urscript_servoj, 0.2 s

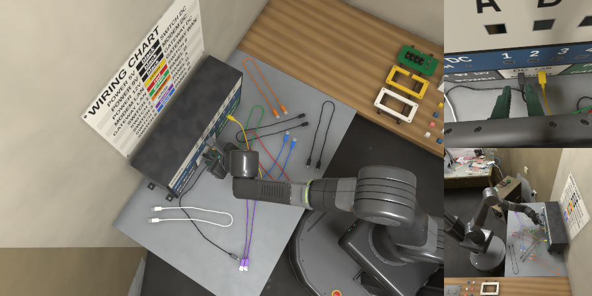R joints -32 46 80 -21 25 33, 675 275 851, 51 14 -85, 27 -96 0, 23. Torso joints 358. Base. Camera 436 434 1878, 23 -20 -95, -68 -73 -1
servoj([-0.5613, 0.8024, 1.3901, -0.3689, 0.4327, 0.5800])
rq_move(202)
set_torso([0.358])
set_base([0.000, 0.000, 0.0000])

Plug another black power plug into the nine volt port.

servoj([-0.5900, 0.7443, 1.4436, -0.2858, 0.4201, 0.4445])
set_base([0.000, 0.000, -0.0002])
